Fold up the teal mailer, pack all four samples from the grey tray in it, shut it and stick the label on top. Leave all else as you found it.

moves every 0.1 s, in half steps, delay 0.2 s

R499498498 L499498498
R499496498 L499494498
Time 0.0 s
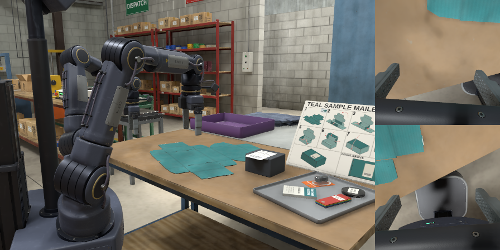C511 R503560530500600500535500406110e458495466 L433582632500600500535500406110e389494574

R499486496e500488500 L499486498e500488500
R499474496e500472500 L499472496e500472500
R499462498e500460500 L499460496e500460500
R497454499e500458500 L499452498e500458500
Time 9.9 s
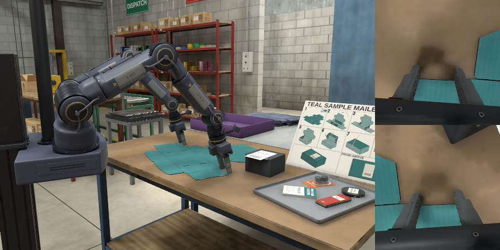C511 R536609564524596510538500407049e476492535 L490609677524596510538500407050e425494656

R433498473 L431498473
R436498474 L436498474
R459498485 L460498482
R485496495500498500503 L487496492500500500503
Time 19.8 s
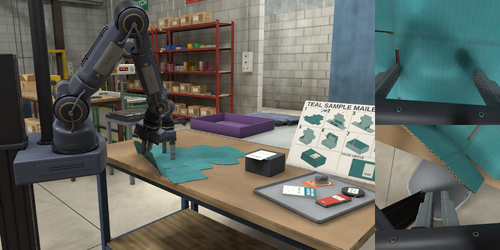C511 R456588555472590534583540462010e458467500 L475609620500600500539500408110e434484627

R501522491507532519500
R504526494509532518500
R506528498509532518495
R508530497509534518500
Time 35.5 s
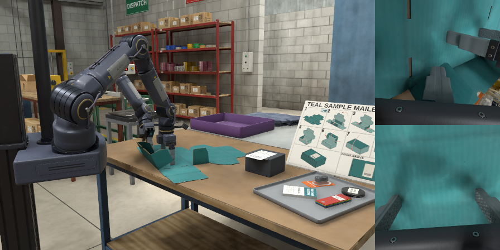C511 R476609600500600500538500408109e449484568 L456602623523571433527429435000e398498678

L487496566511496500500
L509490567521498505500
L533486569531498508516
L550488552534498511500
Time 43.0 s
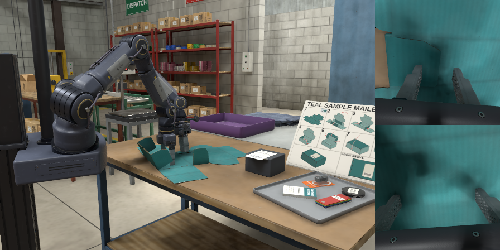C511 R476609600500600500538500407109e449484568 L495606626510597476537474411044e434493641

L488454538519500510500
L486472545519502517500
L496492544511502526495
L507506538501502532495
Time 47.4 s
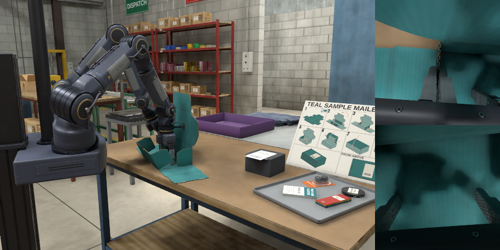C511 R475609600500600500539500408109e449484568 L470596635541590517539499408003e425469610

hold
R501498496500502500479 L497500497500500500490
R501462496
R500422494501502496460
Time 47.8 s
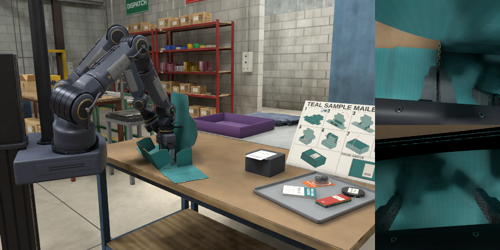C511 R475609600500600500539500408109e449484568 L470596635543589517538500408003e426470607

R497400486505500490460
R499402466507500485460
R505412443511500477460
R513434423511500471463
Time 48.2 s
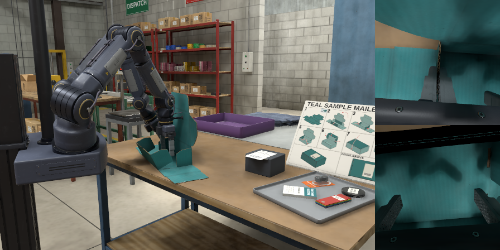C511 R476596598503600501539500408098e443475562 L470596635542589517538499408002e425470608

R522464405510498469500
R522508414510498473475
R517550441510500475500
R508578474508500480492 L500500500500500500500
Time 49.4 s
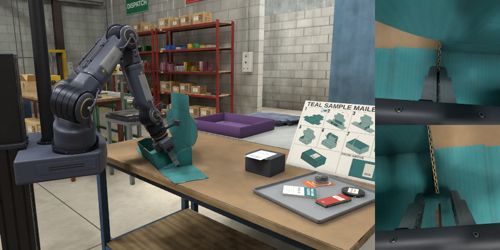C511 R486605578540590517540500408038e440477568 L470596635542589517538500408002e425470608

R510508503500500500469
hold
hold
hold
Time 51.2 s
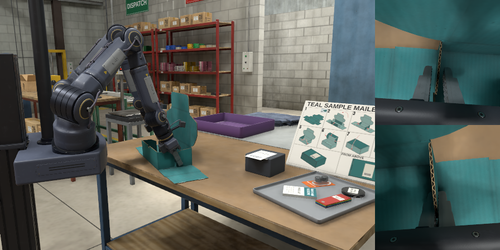C511 R491607580540590517539500408002e444479567 L470596635542589517538499408016e425470608

L485420512494500502497
L470446530486502507500
L462478548480504509500
L458490555480504509500
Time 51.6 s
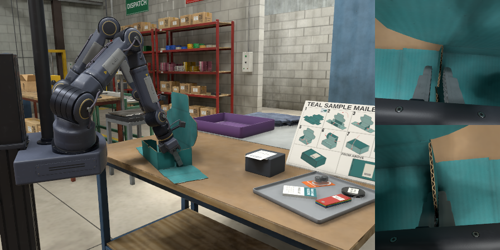C511 R491607579540590517539500408002e444479567 L467584637540591513538496408016e411460620

L457498553480504509500e428518621
L457504551478502510500e439524598
R499502498504500499500 L458510555476502511495e448530586
R499502496512500504500 L454522567472504512500e458542585
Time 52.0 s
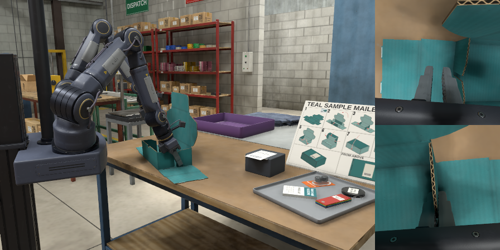C511 R491607580540590517540500408002e444479567 L459583648535594499536486408013e398461642

R499502496519500506500 L452536579467506514500e468558588
R499500496515500505500 L453544582466506516500e479570586
L455548577469506515494e493574575
R499502498502500499500 L463554564474504511500
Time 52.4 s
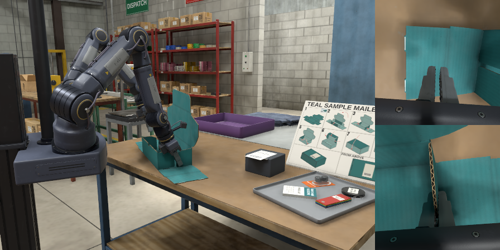C511 R491607579537590525539509409002e450478561 L450589663526594478536469412006e389470660

L473562544480502509500
L488568519
L497560499
L502532487
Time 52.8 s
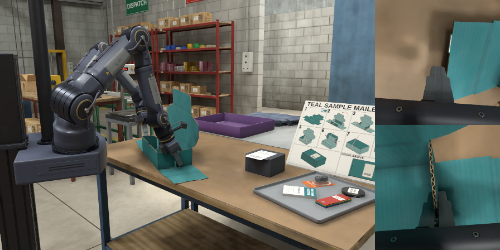C511 R491607579536590525539510409002e452478559 L443601675518590461536457417000e388485674

L506510481
L508498480
L506494481
R499502498499500498500 L505484485504500501500
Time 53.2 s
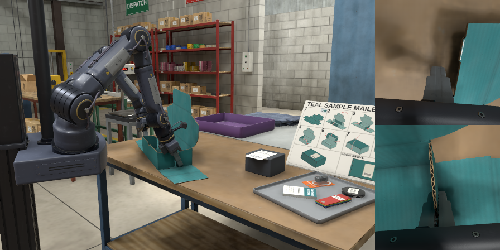C511 R491607579537590525539510409002e452478559 L444607672517590461536457417000e391491676

R498502501497500497500 L503474490508500504500
R498502501494500496500 L501470491508500504500
R498502501494500496500 L501470491508500504500
R500502500494500496500 L502470489508500504500
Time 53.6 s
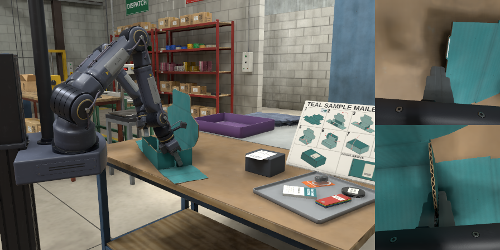C511 R491607579537590523540507408002e450478560 L445604670516592464537461416000e392487674

R499502498495500498500 L502468489508500504500
R499502498495500498500 L504466488508500504500
R499502498495500498500 L505462485508502504500
R499502498497500497500 L507460478510500503500
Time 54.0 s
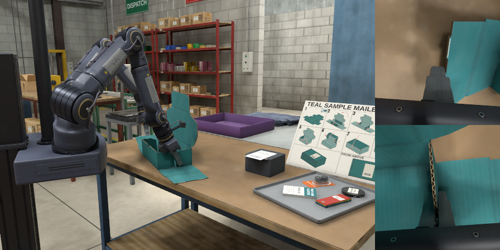C511 R491607580539590519540502408002e446479565 L445598669514594470538467414000e393481669

L509464471510500503510
R499502498 L515474459505500502508
L517488453500500500525
L515498459488500496500
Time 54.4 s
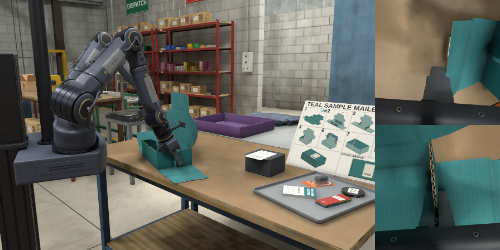C511 R491607580540590517540500408002e444479567 L447590664511596476538473412000e394474662

L512502468478500491534
L507504478470500487500
L505504483473500488500
L503502490485500493500
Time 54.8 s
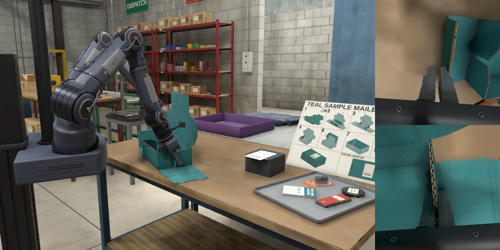C511 R491607580540590517540500408002e444479567 L451590656516592463537460416020e393476665

hold
hold
hold
hold
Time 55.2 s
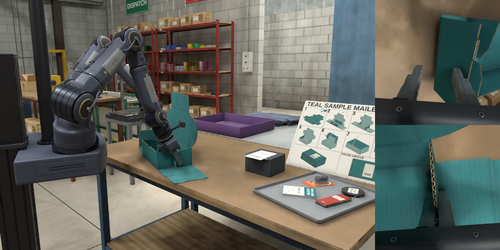C511 R491607580540590517540500408002e444479567 L451590656519588457535453419043e391478668

hold
L501508497485500495523
L503518497471502489540
L501524496466500487540
L503524490465500485534
L507522478465500485500
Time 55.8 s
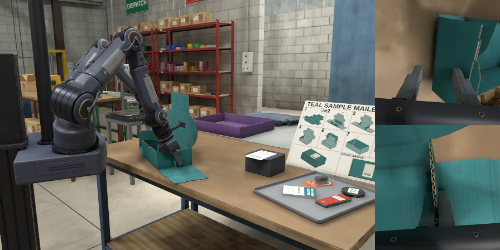C511 R491607579540590517539500408002e443479567 L452592656522583448533444424052e390484672

L510520469467500484503
L513512464472498487500
L514508461477498489494
L515502459485500495500
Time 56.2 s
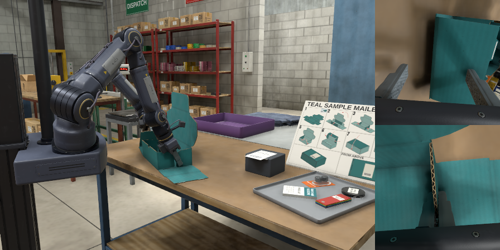C511 R491607579540590517539500408002e444479567 L453597651531561427524421443085e386502683

L515500459493500498487
L516492460
L513486466503500501489
L512478468508500504500
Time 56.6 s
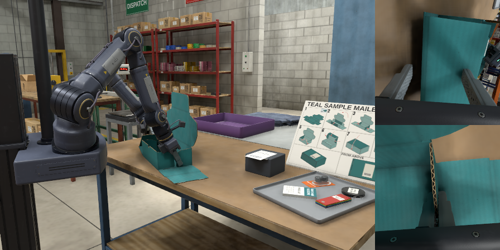C511 R491607579540590517539500408002e444479567 L457598643534553422521415452066e388506684

L513472464510500503500
L513472459512500504500
L517474453513500506512
L519484451520500508500
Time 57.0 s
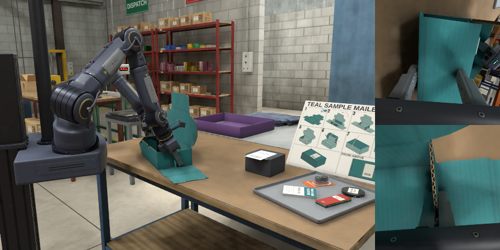C511 R491607579540590517539500408002e444479567 L460593637533558425523418447056e390498680

L517492452527500510506
L511500466530500513500
L504506486533500514500
L501508497535500515489
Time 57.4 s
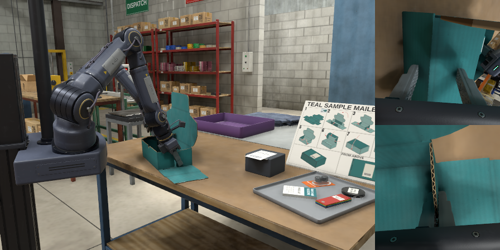C511 R491607579540590517540500408002e444479567 L463591628529569434527428437060e396490674

L501508496535500515491
L501508497535500515500
L499510498537500514496
L497510499537500514500
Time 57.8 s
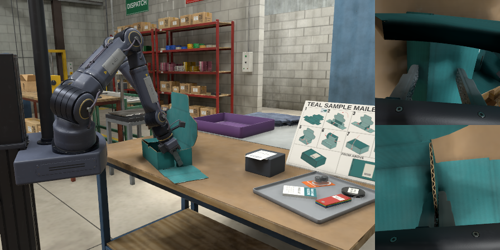C511 R491607579540590517539500408002e444479567 L464592626520586452534448422054e405479661

L497508499535500515497
L498510501535500515500
L498512501534502513493
L499512503532500508496
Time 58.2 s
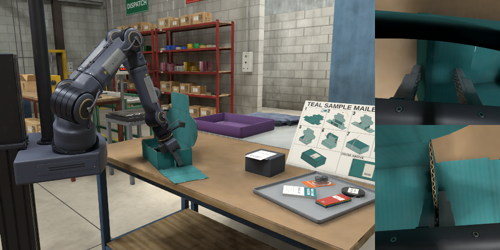C511 R491607579540590517539500408002e443479567 L464595627509597479539477411047e417471638

L501516502529500503493
L501522504522500490500
L502528506514500480496
L500532506511500477500
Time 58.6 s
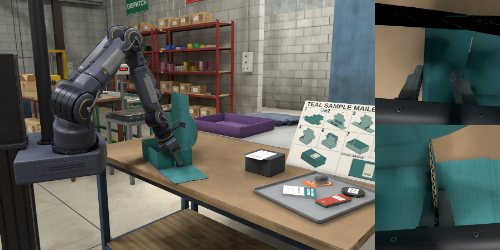C511 R491607579540590517539500408002e443479567 L464597627504600499540497408041e423470625

L501532504509500478494
L504532499509500478500
L503530501510500480489
L498516505506500487500
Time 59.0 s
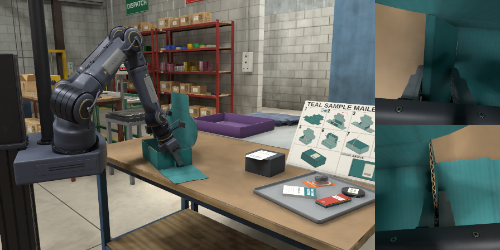C511 R491607579540590517540500408002e443479567 L465602628519598508540499408038e426472617

L495506510502500495476
L495500510
L495500510503500501490
L495502510503500501490
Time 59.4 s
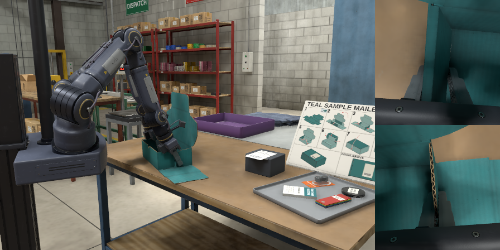C511 R491607579540590517540500408002e443479567 L465606629529595512540499408030e430475613

L494504508503500501490
L494504508503500501490
L496504506503500503490
L497504503503500503491
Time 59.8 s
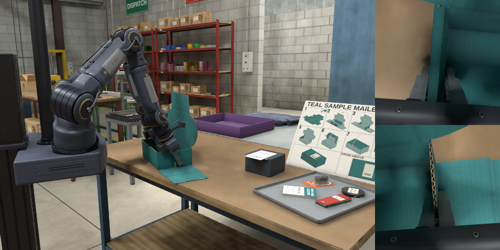C511 R491607579540590517540500408002e443479567 L465606631530595510539498408020e429474616

L497504503
L497508503
L496514501
L496518501
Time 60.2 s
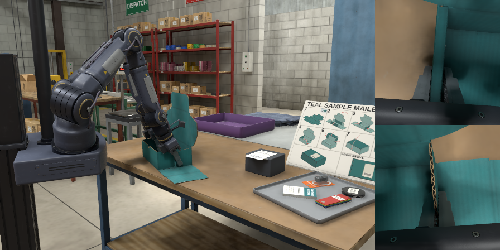C511 R491607579540590517540500408002e443479567 L464606631529595511539498408016e429474616

L496522501
L496524501
L496524501
hold
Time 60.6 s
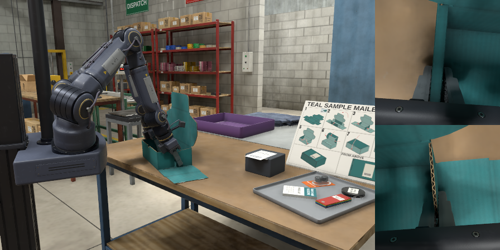C511 R491607579540590518540500408002e444479567 L464607631529595512539499408017e430475615

hold
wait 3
L496512501
L496506501
L496498501
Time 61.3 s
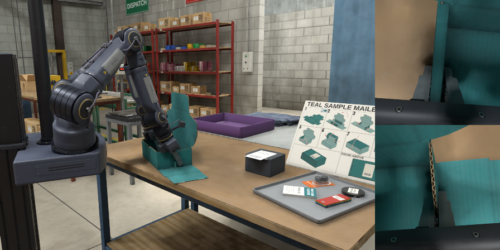C511 R491607579540590518540500408002e444480567 L464607631529595511540499408016e431476616

L496492501
L498490501
L500492500502500499493
L499496498502500499493
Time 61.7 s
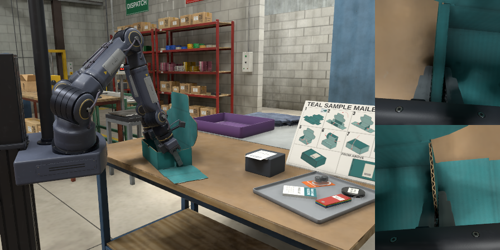C511 R491607580540590518540501408002e444479566 L464607631528595512540499408014e430475615

L499498498501500497493
L499498498499500498494
hold
L501498496499502498495
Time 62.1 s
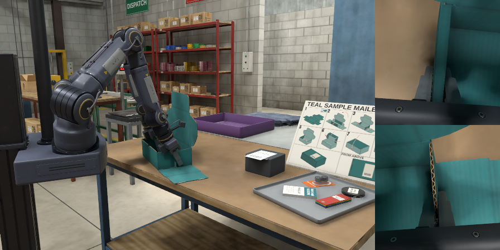C511 R491607579540590518540501408003e444479566 L464606632528595512540500408010e430475615

L501498496499500498495
L501498496499500498495
hold
hold
